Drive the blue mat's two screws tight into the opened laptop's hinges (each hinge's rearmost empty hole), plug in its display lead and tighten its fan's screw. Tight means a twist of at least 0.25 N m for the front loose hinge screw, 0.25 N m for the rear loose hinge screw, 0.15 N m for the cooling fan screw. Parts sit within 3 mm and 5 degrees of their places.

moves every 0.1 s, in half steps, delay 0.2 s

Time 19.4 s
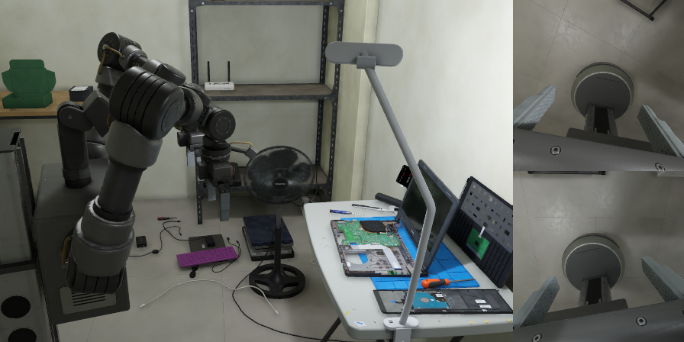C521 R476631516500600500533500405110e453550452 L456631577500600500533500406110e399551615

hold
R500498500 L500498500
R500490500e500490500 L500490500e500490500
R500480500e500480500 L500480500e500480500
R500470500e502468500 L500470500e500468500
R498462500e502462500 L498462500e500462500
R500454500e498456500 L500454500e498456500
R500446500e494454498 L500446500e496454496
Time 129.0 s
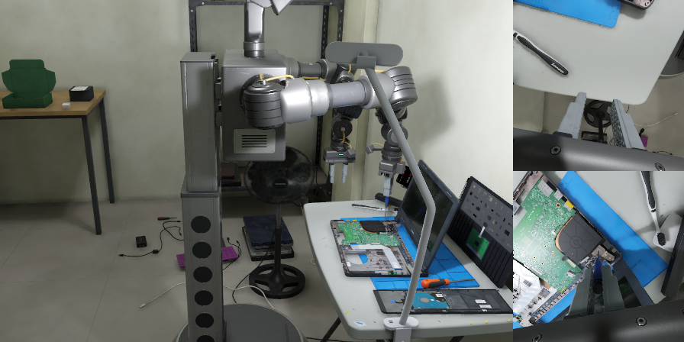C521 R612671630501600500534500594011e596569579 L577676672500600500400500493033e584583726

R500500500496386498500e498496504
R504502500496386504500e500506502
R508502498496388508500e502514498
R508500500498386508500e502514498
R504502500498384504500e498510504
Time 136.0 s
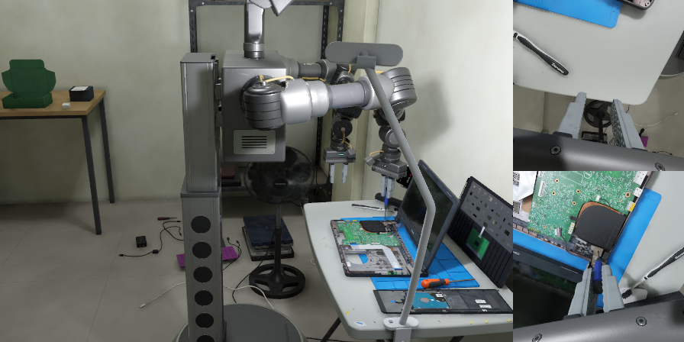C521 R612672630501600499425501566011e596570580 L577676672500600500400500493033e584583726

R500500500500382500500e500504500
R500500500500380500500e502498498
R500500500500380500500e500496500
R500500500500382500500e500496500
R500500500500382500500
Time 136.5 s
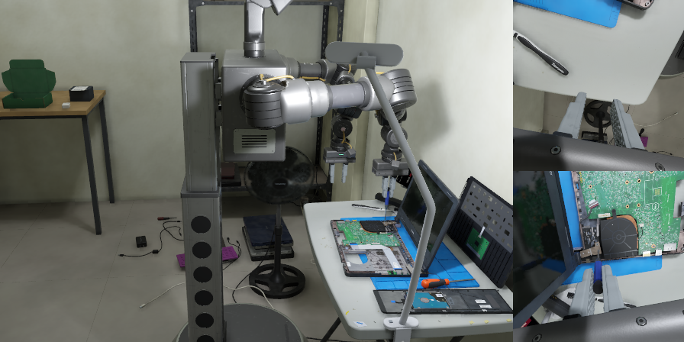C521 R613672630501600499405500468011e595570580 L577676672500600500400500493033e584583726

R500500500500382500500
R500500500500388500500
R500504500500426500500
R500508500500478500500
R498508500500540500500
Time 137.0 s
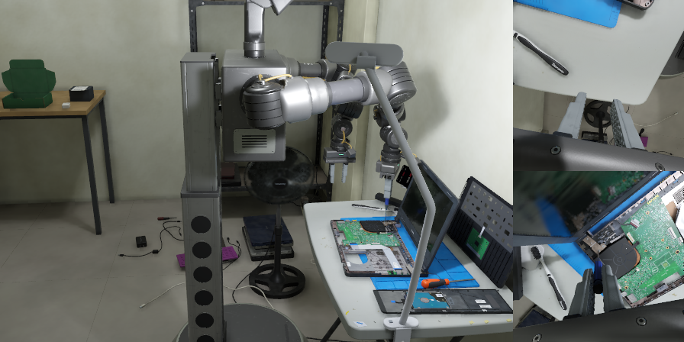C521 R613672630501600500468500405011e594565583 L577676672500600500400500493033e584583726

R500504498500590500500
R500504498500616500500
R500504498500620502500
R500504500502620502500
R500504500502622500500
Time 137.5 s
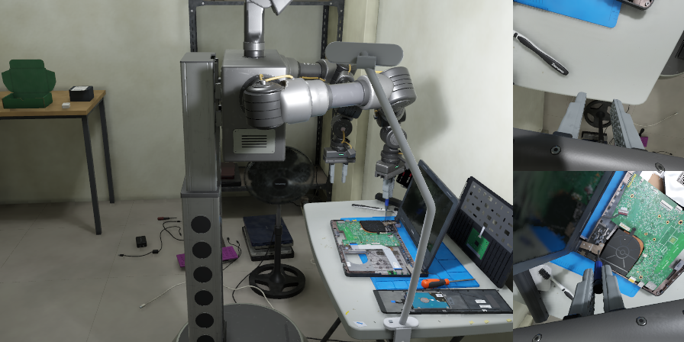C521 R613673630501600499416500446011e595571581 L577676672500600500400500493033e584583726

R498504500500622500500
R500504500500622500500
R498504500502622498500
R496504500502624496500e501518488
R494504500504622494500e501508486
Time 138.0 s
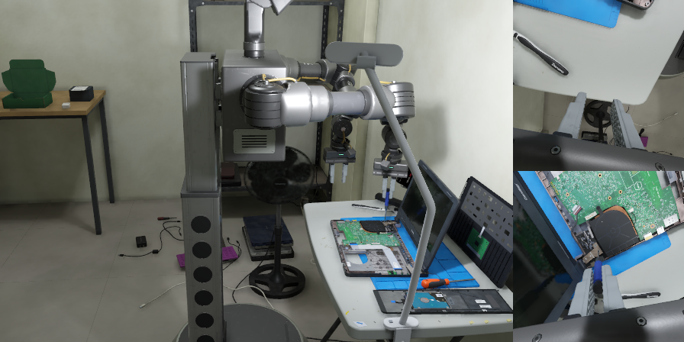C521 R613673630500600499411501546011e596579577 L577676672500600500400500493033e584583726

R494504498506622494500e503500488
R496504500506620496500e501500490
R500504500504622502500e500506500
R504504500504622506500e500506502
R506504500503622510500e498504502
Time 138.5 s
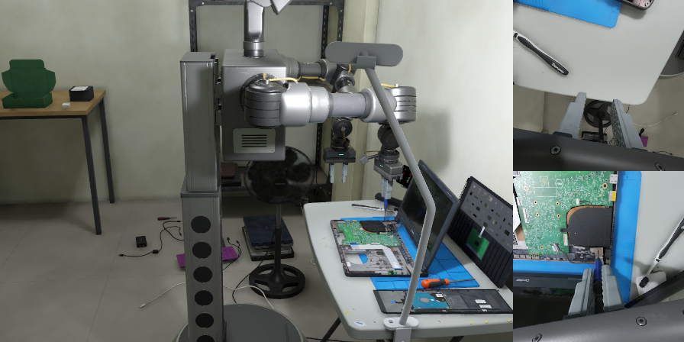C521 R612673630504600500494500600011e597580576 L577676672500600500400500492033e584583726

R506504500502622508500e498504498
R504504500502624502500e502506500
R500504500500620500500e502508498
R500504500500620500500e500504494
R502504500500622500500e500502498
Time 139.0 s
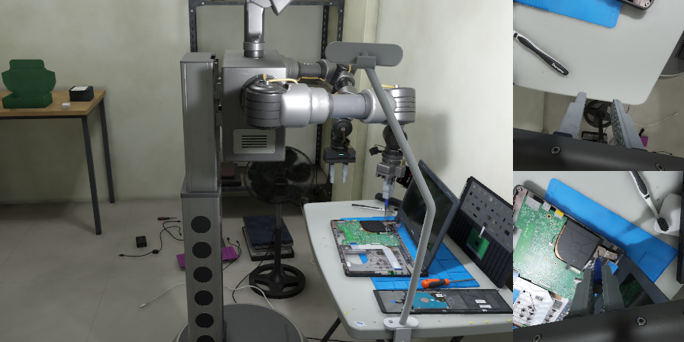C521 R613673630499600501583500555011e597580576 L577676672500600500400500493033e584583726

R502504500500622500500e500500500
R502504500500622500500e500502500
R500504498500622498500e500500496
R500504498500622498500e500504496
R502504498500622500500e500504500
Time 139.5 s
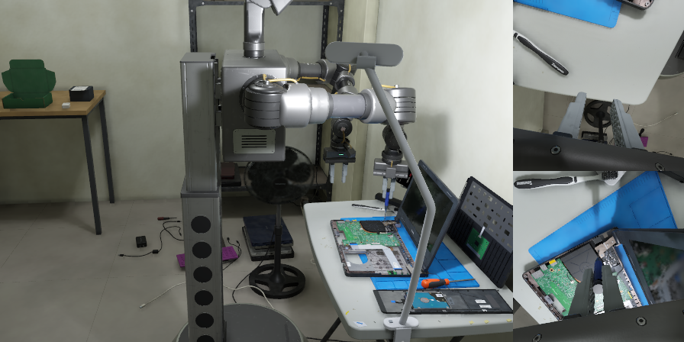C521 R613673630500600501590500456011e597580576 L577676672500600500400500493033e584583726

R502504498500622500500
R500504498500616500500e500520496
R500504498500574500500
R500504500500532500500
hold
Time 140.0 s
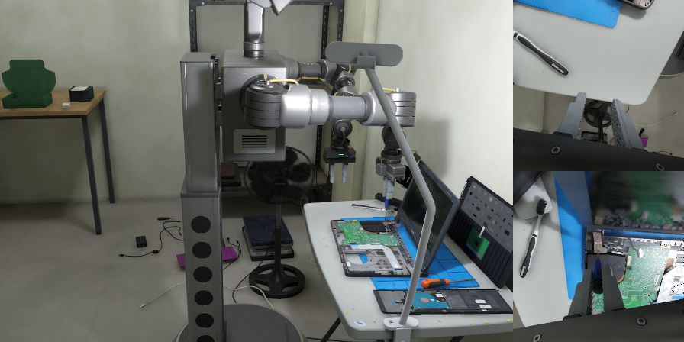C521 R613673630501600500519500402011e597583575 L577676672500600500400500493033e584583726

hold
hold
R500498498
R500492498500494500500
R502490500500462500500
R500492500500426500500
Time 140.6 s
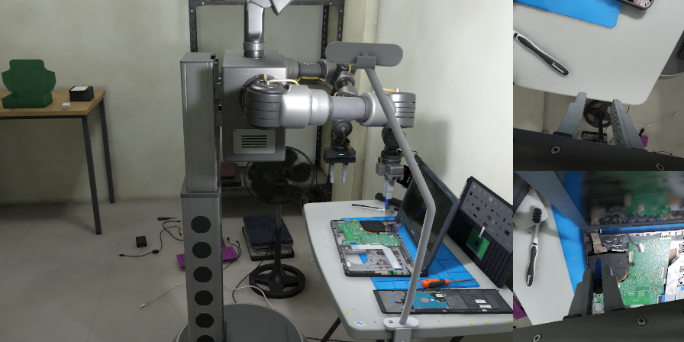C521 R613673630501600500516500401011e597582575 L577676672500600500400500493033e584583726

R498494500500406500500e500470502
R500494500500400500500
R500494500500400500500
R500496500500400500500
R500496500500400500500e497468510
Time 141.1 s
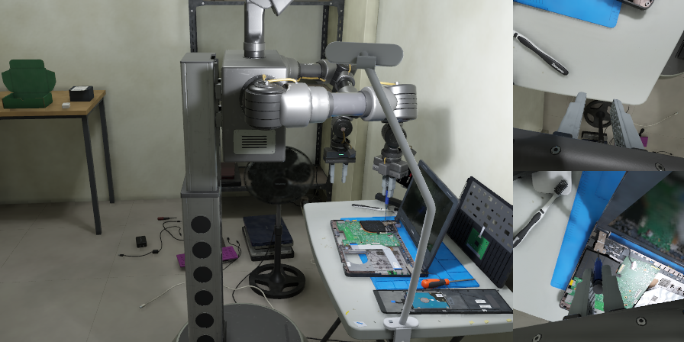C521 R613671630501600501575500434011e597576576 L577676672500600500400500493033e584583726

R502496500500400500500
R510496495500402500500
R515496491500408500500
R515496491500440500500
R506498496500474500500
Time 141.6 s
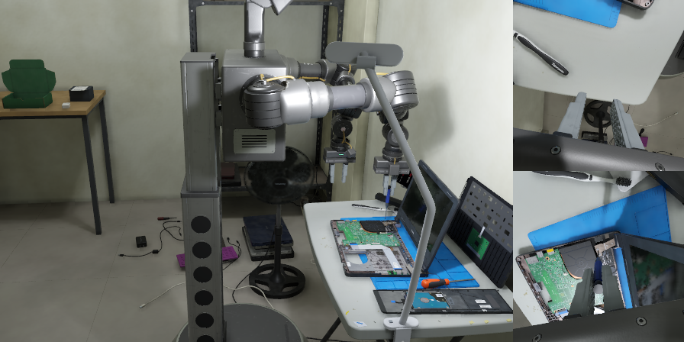C521 R614670629500600501599500514011e596569578 L577676672500600500400500493033e584583726

hold
hold
hold
R490502505500456500500e496500508
R483502509498410498500e497504510
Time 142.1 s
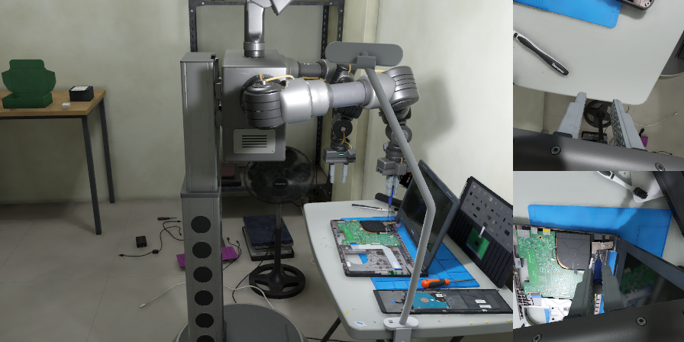C521 R615670628500600501595500532011e596568578 L577676672500600500400500493033e584583726

R484502507498386498500e500504504
R492500502500386498500e498496504
R496502500498384496500e498496504
R494502500498384494500
R494502500498384494500e500494498
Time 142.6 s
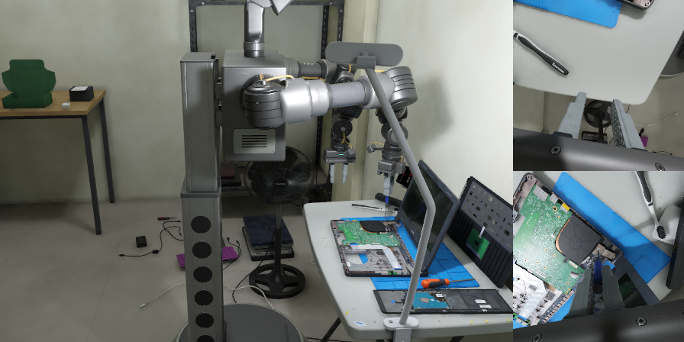C521 R613670630501600500542500591011e596568580 L577676672500600500400500493033e584583726

R496500500498382498500e502498496
R502502500496384502500e502510498
R508502500496384506500e502510500
R506504500498382506500e502510498
R502502500498382504500e502508498
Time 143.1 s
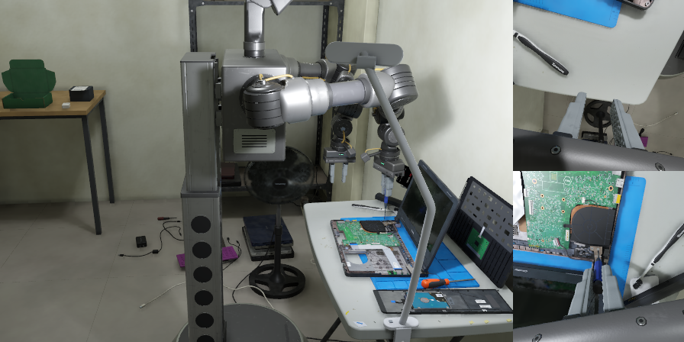C521 R612671630502600500445502584011e596569580 L577676672500600500400500493033e584583726

R500502498500384502500e498506502
R500502498500382500500e500500500
R500500500500382500500e502500498
R500502500500384500500e502504498
R500502500500384500500e500500500
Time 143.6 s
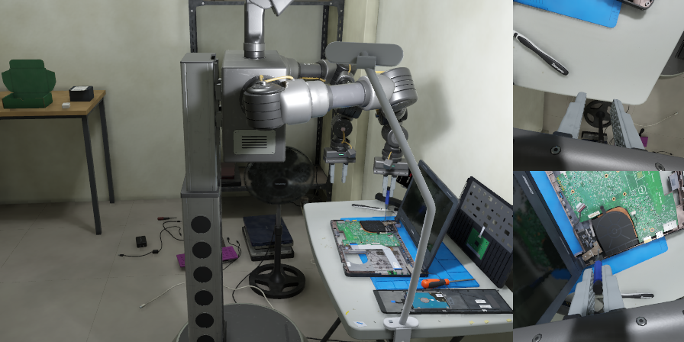C521 R613671630500600500400500497011e596569580 L577676672500600500400500493033e584583726

R500502500500384500500e500494502
R498502500500382500500
R500502500500392500500
R500506500500428500500
R500508500500478500500
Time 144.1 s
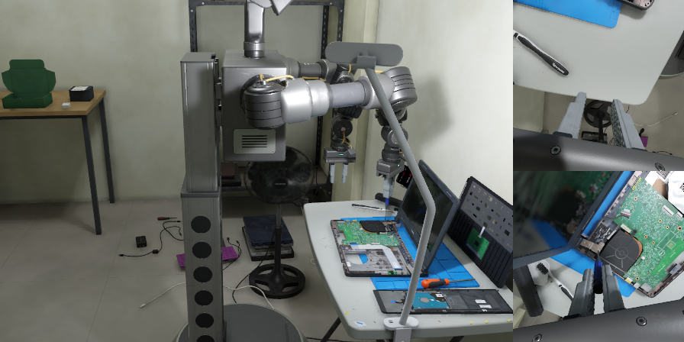C521 R613672630500600500450500413011e595567581 L577676672500600500400500493033e584583726

R500508500500540500500
R500504500500588500500
R500504500500616500500
R500504498502622500500
R500504498502622500500
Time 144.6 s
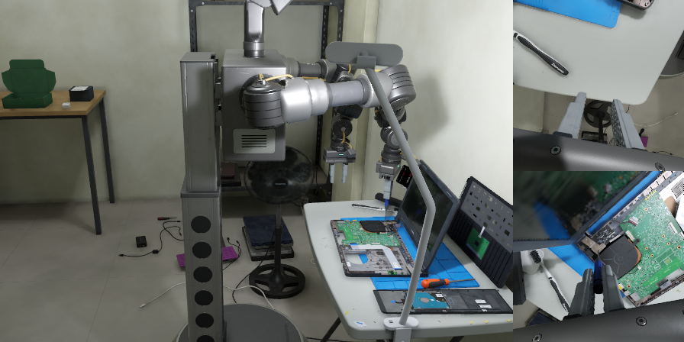C521 R613673630500600499436500423011e595571580 L577676672500600500400500493033e584583726

R500504500502622500500
R500504500500622500500
R500504500500620500500
R500504500502620500500e504526492
R498504500502622498500e502514494
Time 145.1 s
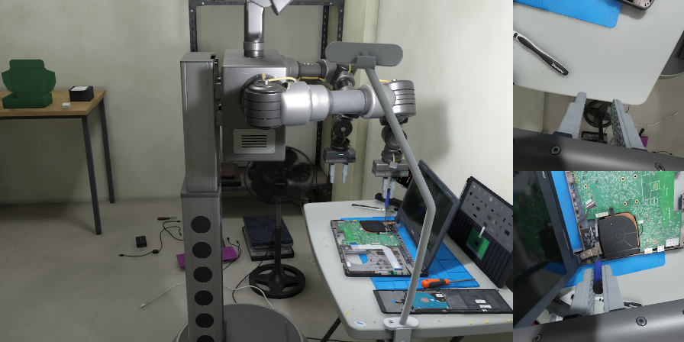C521 R613673630500600499401500516011e596579577 L577676672500600500400500493033e584583726

R496504500504622496500e504504494
R494504500504622492500e502504492
R496504500504622496500
R500506500504622500500e500504502
R504504500504620506500e500498506
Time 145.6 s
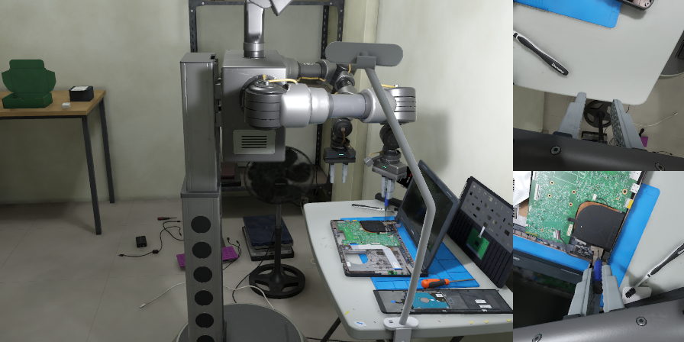C521 R612673630504600500464502593011e597581575 L577676672500600500400500493033e584583726

R506504500502620506500e498494508
R504504500502622504500e500506502
R502504500502622502500e502504500
R502504500502622500500e502500500
R502504500500620500500e498500498
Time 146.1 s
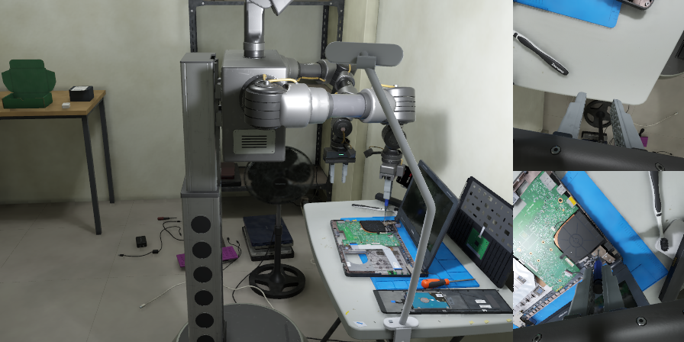C521 R613673630500600499563500578011e597580576 L577676672500600500400500493033e584583726

R502504500500620500500e500504498
R500504500500620498500e500506496
R500504500500620498500e500504498
R502504500500620500500e498502496
R502504498502622500500e502500496
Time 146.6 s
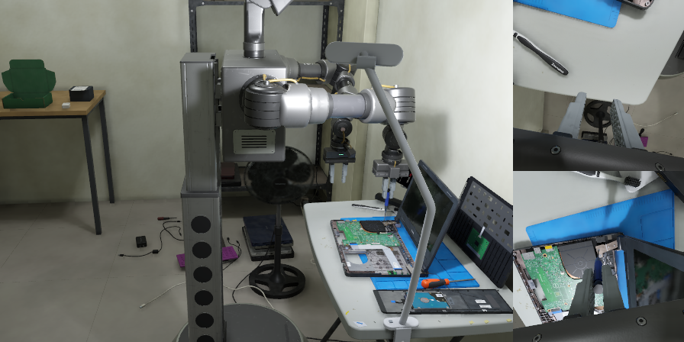C521 R613673630500600500599500485011e597580576 L577676672500600500400500493033e584583726

R502504498500622500500e502506500
R502504500500622498500
R502504500500612500500
R500504498500576500500
hold
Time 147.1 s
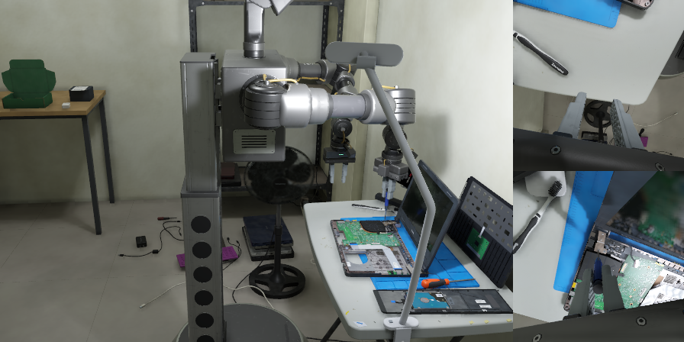C521 R613673630500600500538500407011e597583576 L577676672500600500400500492033e584583726

R500504498500508500500
hold
hold
R500498500
R500494500500492500500
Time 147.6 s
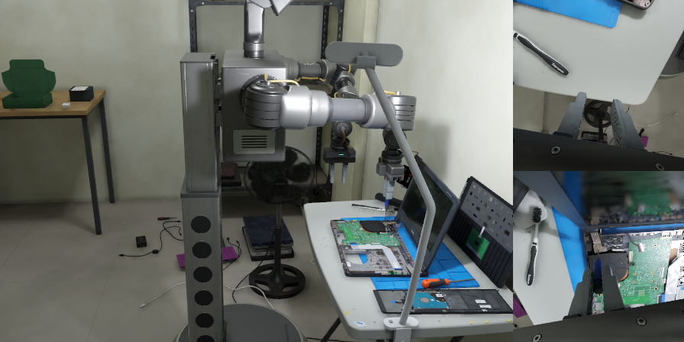C521 R613673630500600500516500401011e597584575 L577676672500600500400500492033e584583726

R500494500500454500500e500476502
R500496500500412500500
R500496500500388498500
R498498500500384500500
R500498500500382500500
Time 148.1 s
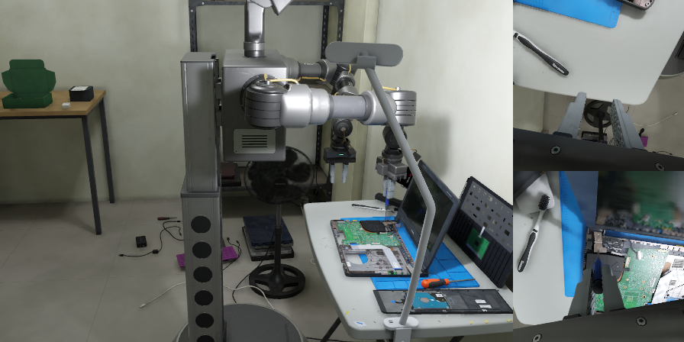C521 R613672630500600500553500415011e597580576 L577676672500600500400500493033e584583726

R500500500500380500500e499466512
R500500500500380500500
R500500498500380500500
R500498500500380500500
R500500500500382500500e498484508
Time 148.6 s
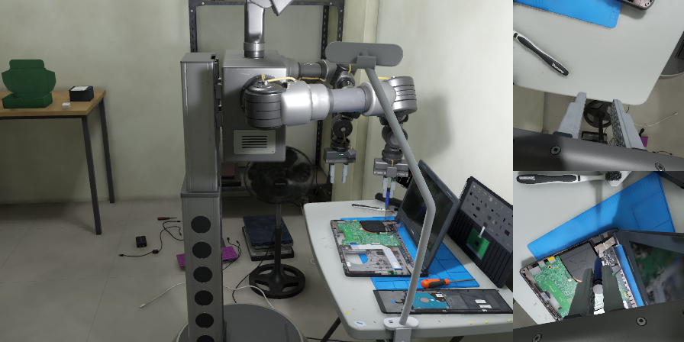C521 R613672630500600500600500503011e596572579 L577676672500600500400500493033e584583726

R500500500500382500500e500496502
R498500498500382498500e502500496
R496500498500380496500e502502494
R494498500498380494500
R494500500498380494500e498490504
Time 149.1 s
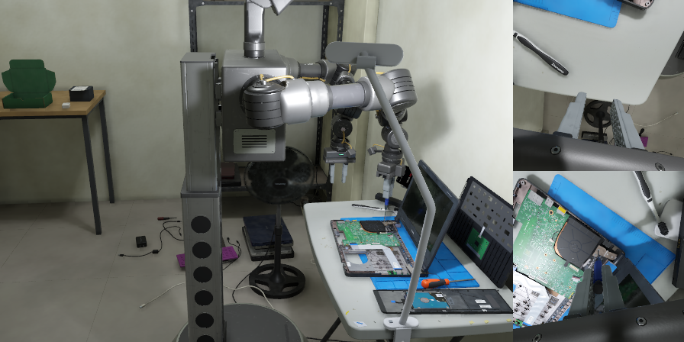C521 R613672630500600500548500588011e596570579 L577676672500600500400500493033e584583726

R498498500498382496500e500492500
R502500500498384502500e502504496
R504502500496380506500e502512498
R506498500498382506500e498510502
R504500500498382504500e502506500
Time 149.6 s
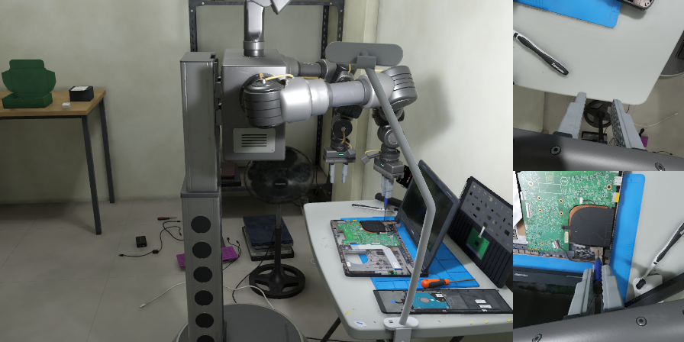C521 R612672630502600500449501586011e596569580 L577676672500600500400500493033e584583726

R502500500500382502500e502500500
R498500500500380500500e502502498
R500500500500380500500e502504498
R500500500500380500500e502502498
R502498500500380500500e500492502
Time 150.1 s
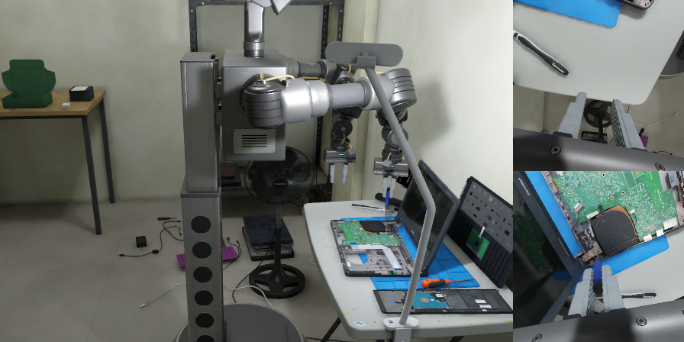C521 R613672630500600500400500500011e596571580 L577676672500600500400500493033e584583726

R500498500500380500500e500492502
R498500500500380500500
R498502500500388500500
R500504500500428500500
R500508500500478500500
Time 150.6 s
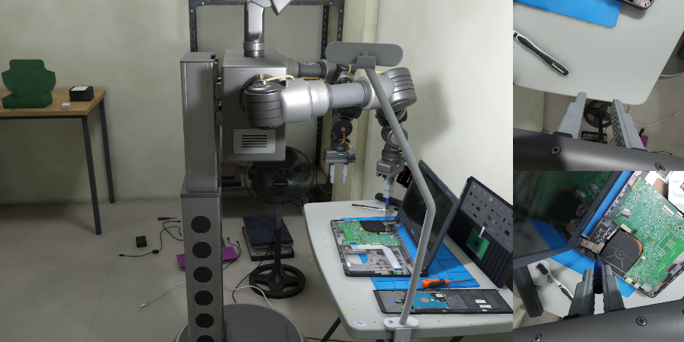C521 R613672630500600500450500413011e595568581 L577676672500600500400500493033e584583726

R500508498500542500500
R500504498500588500500
R500504498500614500500
R500504500500622500500
R500504500500622500500
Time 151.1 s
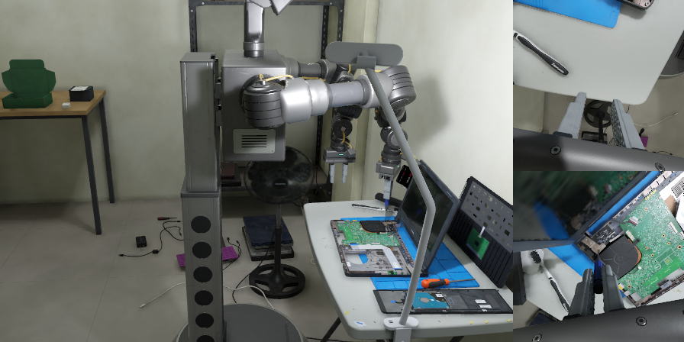C521 R613673630500600500436500423011e596571580 L577676672500600500400500493033e584583726

R500504500502620500500
R500504500502622500500
R500504500502624500500
R498504500500622500500e500520494
R498504498502620498500e501510490
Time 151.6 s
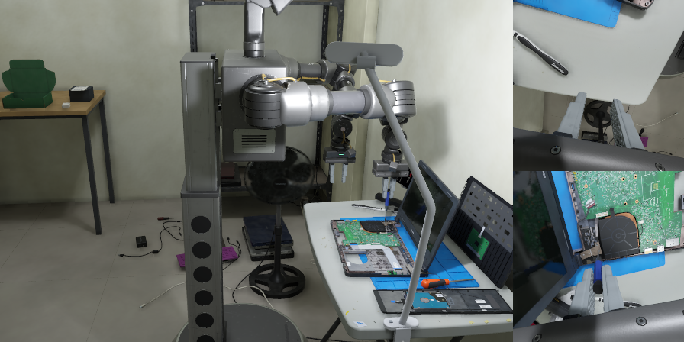C521 R613673630500600499401500516011e596579577 L577676672500600500400500493033e584583726

R494504500502620494500e502506494
R494504500504622492500e501514488
R496504500504622496500e500508492
R500504500506622502500e502494502
R504504500504622506500e498492502
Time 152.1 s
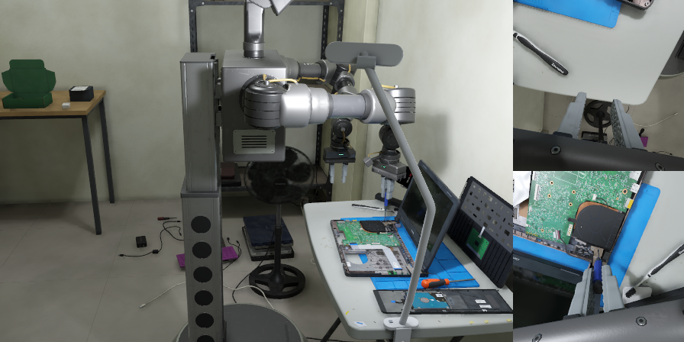C521 R612673630504600499464502593011e597581575 L577676672500600500400500493033e584583726

R506504500502620508500e498500504
R504504500502622506500e500506502
R502504500500622502500e500506504
R500504500500620500500e500506498
R500504500500620500500e500504498
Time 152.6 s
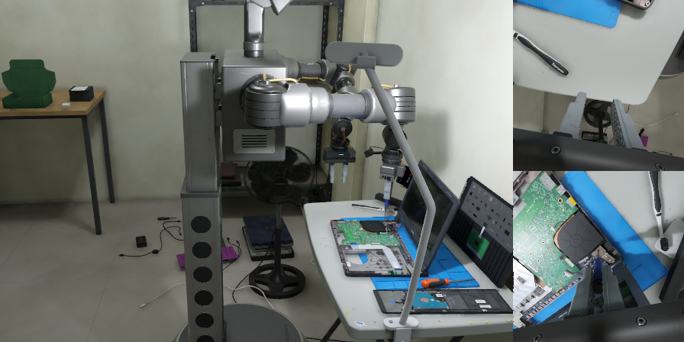C521 R613673630500600500563500578011e597580576 L577676672500600500400500493033e584583726

R500504500500622498500e500504498
R502504500500622500500e500502500
R502504500500620500500e500500502
R502504500500622500500e500502502
R500504500500622498500e500500498
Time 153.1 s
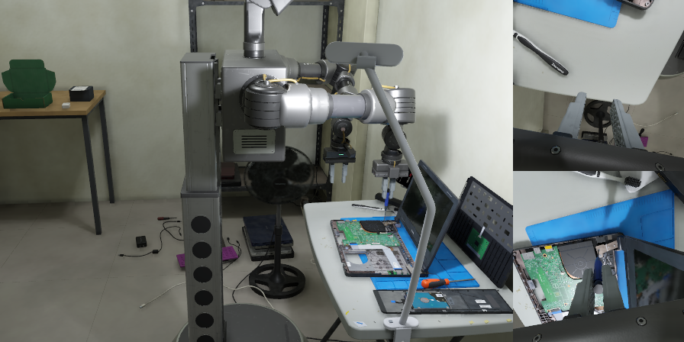C521 R613673630499600500599501486011e597580576 L577676672500600500400500493033e584583726

R502504498500620498500
R502504498500620500500e500520492
R502504498500614500500
R500504498500576500500
hold
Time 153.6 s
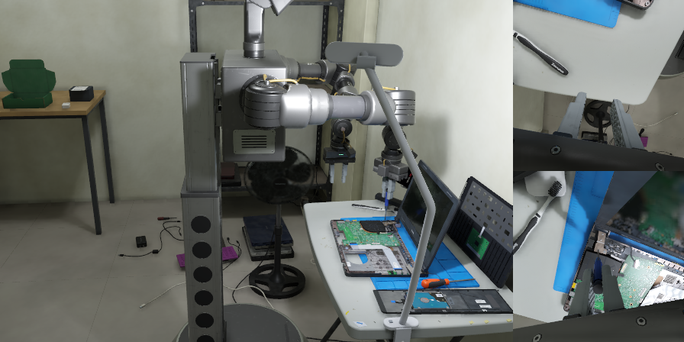C521 R613673630500600500538500407011e597583576 L577676672500600500400500493033e584583726

R500504500500508500500
R500504500
hold
R500500500
R500494500e502488502
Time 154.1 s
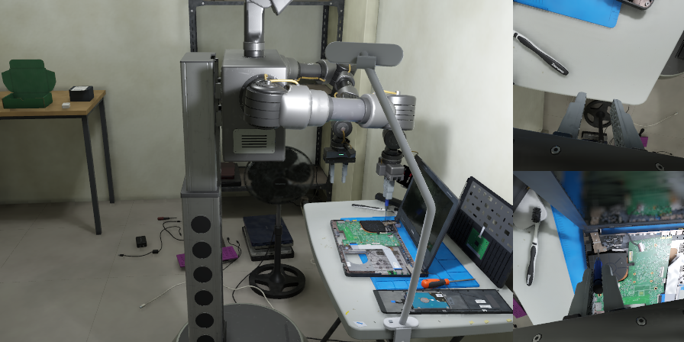C521 R613673630500600500515500401011e596584575 L577676672500600500400500493033e584583726

R500490500500480500500e502470504
R500490500500442500500e500462506
R500492500500412500500e498464506
R500494500500402500500e500470504
R500496498500400500500 Le502496500
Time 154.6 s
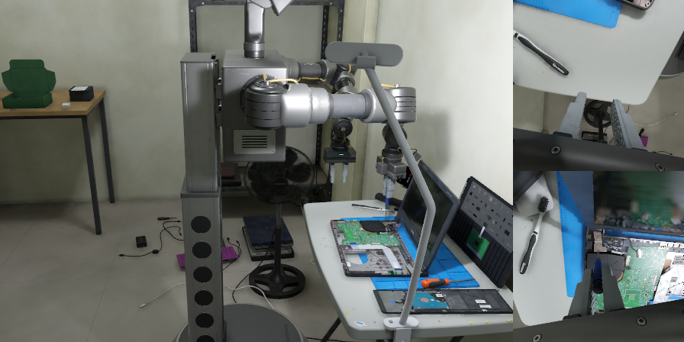C521 R613671630500600500547500412011e597578576 L577676672500600500400500493033e584583726

R500496498500400500500e500478504
R500492500500402500500
R498498500500400500500
R504494498500400500500
R514496493500402500500
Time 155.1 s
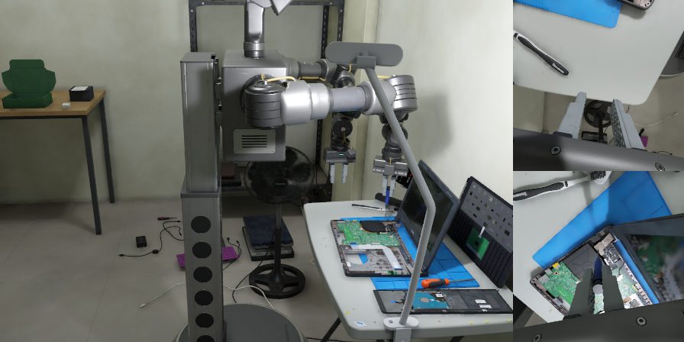C521 R613670630500600500598500480011e596572578 L577676672500600500400500492033e584582726

R515496491500422500500
R510498493500458500500
hold
hold
hold
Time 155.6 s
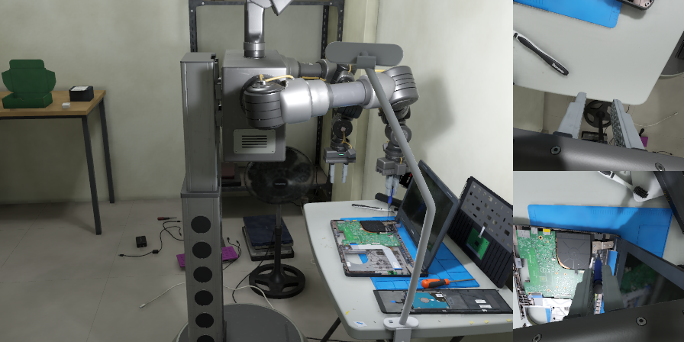C521 R615670628500600500594500533011e596568579 L577676672500600500400500493033e584582726

R492500504500456500500e498500504
R484500507498410498500e498502506
R486500507498384498500e498502506
R492500502498384498500e500498502
R494502500500386496500e500500498
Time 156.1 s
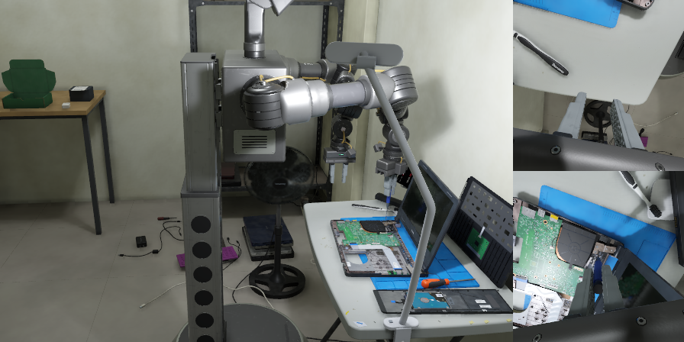C521 R613670629501600499567500574011e596568580 L577676672500600500400500493033e584582726

R492502500498382494500
R494504500498382494500e500492498
R498500502498384496500e502496494
R502502500498384504500e502506496
R508502500496384506500e502510498
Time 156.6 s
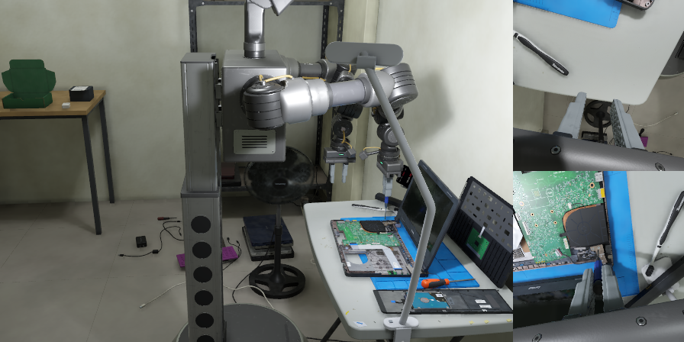C521 R612671630505600500472501596011e596567579 L577676672500600500400500493033e584582726

R508502500498384506500e502510498
R502504500498384504500e502512498
R500502498500382502500e502502496
R498502500500384500500e500502500
R500500500500384500500e502500498
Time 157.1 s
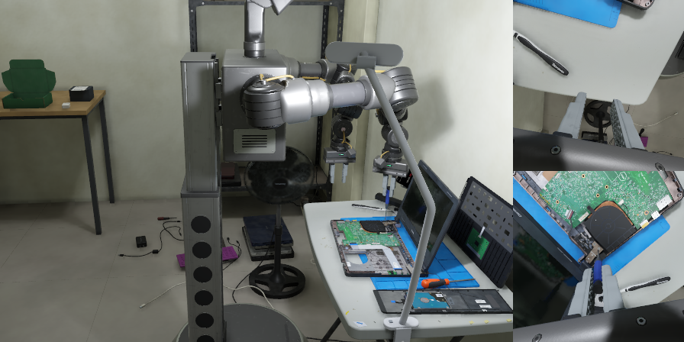C521 R613671630500600501404500527011e596569579 L577676672500600500400500493033e584583726

R500502500500382500500e500502502
R500502500500382500500e500500502
R500502500500384500500e500502502
R498504500500384500500
R500502500500390500500
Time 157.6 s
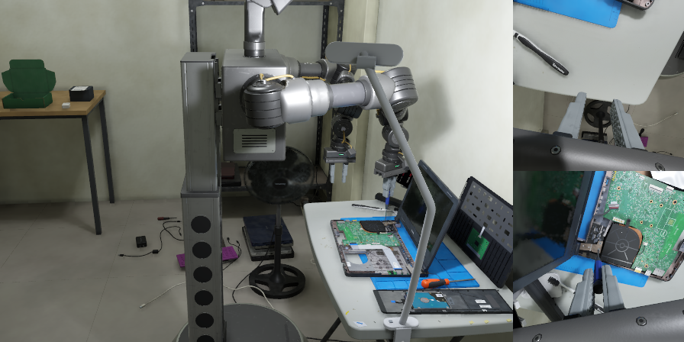C521 R613672630499600501426500432011e596569579 L577676672500600500400500492033e584583726

R500506500500426500500
R500510500500476500500
R498508498500542500500
R500504498500590500500
R500504498500614500500
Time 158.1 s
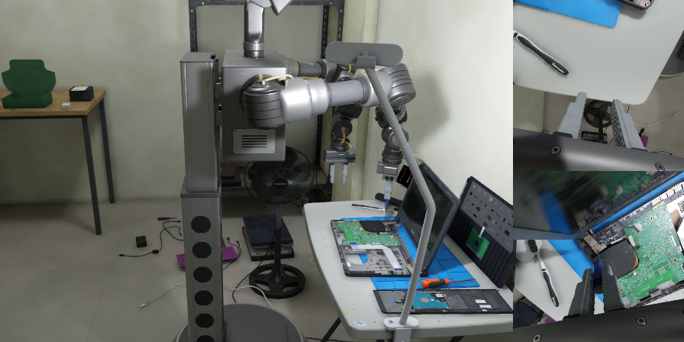C521 R613673630499600500460500409011e595568581 L577676672500600500400500493033e584582726

R500504500500620500500
R500504500500622500500
R500504500502622500500
R500504500502622500500
R500504500502620500500e501526486
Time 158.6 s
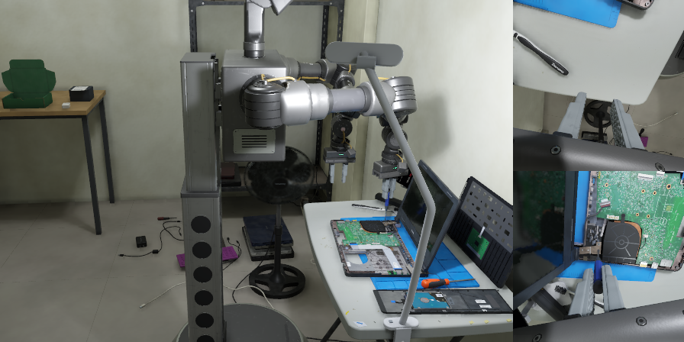C521 R613673630500600500401500486011e597576577 L577676672500600500400500493033e584582726

R500504500502622500500
R500504500502622498500e502516496
R496504500502622496500
R494504500504622492500e502512496
R496504500504622494500e500508496
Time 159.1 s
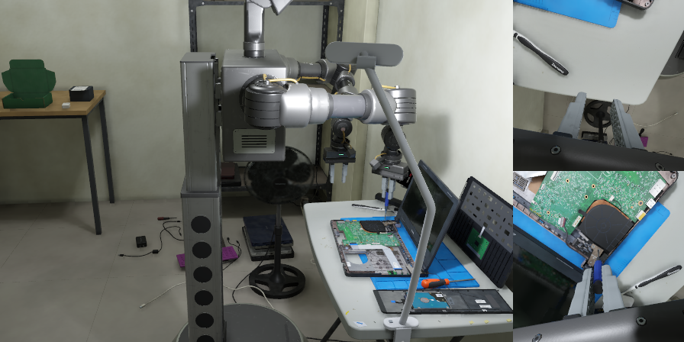C521 R612673630502600500437501578011e597581575 L577676672500600500400500492033e584583726

R500504500504620500500e498496504
R504504500504622506500e499490510
R506504500502622508500e497490510
R506504500502622504500e498500506
R504504500500622502500e498502506
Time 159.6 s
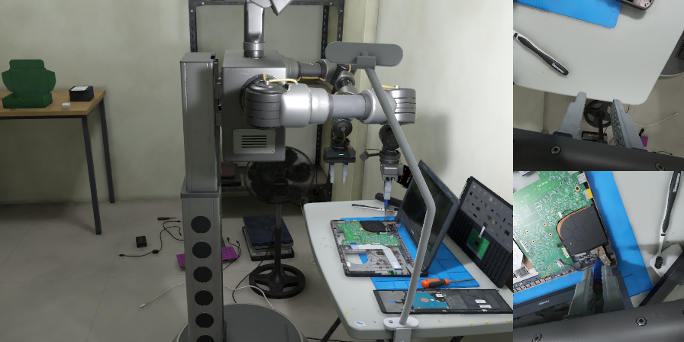C521 R612673630502600499535500594011e597580576 L577676672500600500400500493033e584583726

R502504500500620500500e498500502
R502504498500622498500e500502500
R502504498500622498500e502502502
R502504498500624498500e500502498
R502504498500622500500e500500498
